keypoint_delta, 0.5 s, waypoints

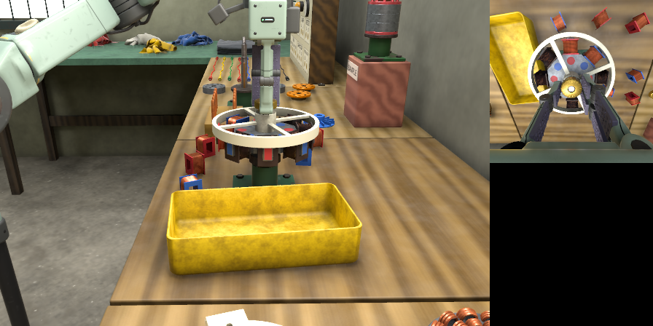R 32 164 658, 0 100 0, 3 0 100, 34. Base. Camera 328, 0 38 92, 100 1 0

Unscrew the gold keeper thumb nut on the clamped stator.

R500500500526501517473501484 B501500500
